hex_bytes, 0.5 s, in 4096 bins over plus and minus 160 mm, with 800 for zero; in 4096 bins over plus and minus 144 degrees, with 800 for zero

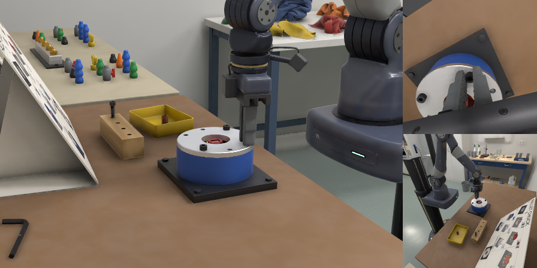R 83 382 1094, 0 100 0, 21 0 -98, 12. Base. Camera 1329, 0 33 95, 100 0 0

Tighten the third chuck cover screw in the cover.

7FE7FA8027FE802B50FEE800800800
